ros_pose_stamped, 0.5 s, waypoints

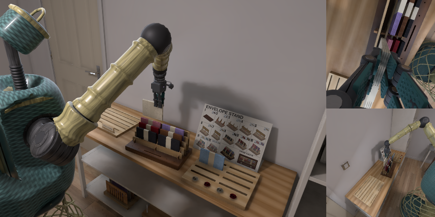R 759 12 1089, -1 -1 -100, -95 -32 1, 12. Base. Camera -136 -992 1744, 61 65 -45, 74 -67 3
pose: {position: {x: 0.7588, y: 0.0121, z: 1.0885}, orientation: {x: 0.811, y: -0.585, z: -0.001, w: 0.004}}
gripper: {position: 0.0120}
base: {forward: 0.0000, left: 0.0000, turn_left: 0.000}

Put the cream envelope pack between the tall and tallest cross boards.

pose: {position: {x: 0.7589, y: 0.0109, z: 1.0426}, orientation: {x: 0.811, y: -0.585, z: -0.001, w: 0.004}}
gripper: {position: 0.0001}
